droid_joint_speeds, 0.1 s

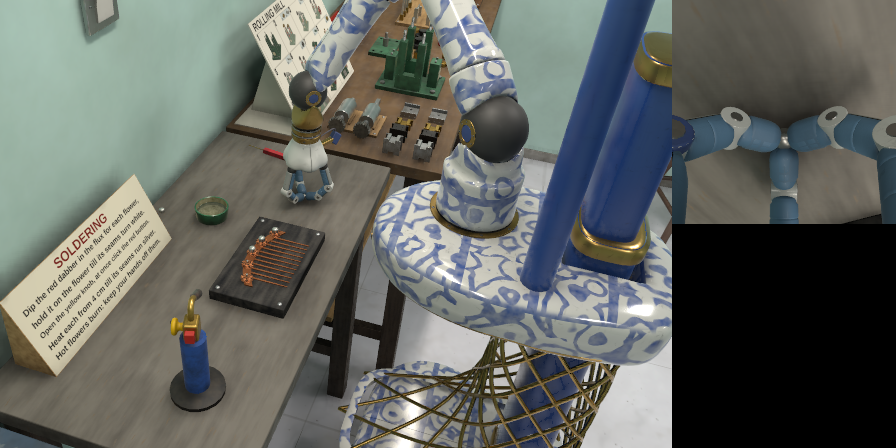R joints 50 45 41 125 -59 32 -89, 415 -91 4, 0 1 -100, -58 82 1, 6, tips 0 -11 132, 10 6 132, -9 5 132. Torso joints 542. Base. Camera 59 994 821, 20 -77 -61, -95 -30 6

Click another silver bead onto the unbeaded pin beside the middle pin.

[0.23, -0.31, 0.39, 0.07, 0.43, 0.25, -0.27, 1.00, 0.000, 0.000, 0.000, 0.000, 0.000, 0.000, 0.000, 0.000, 0.000, 0.000, 0.000, 0.000, 0.00]
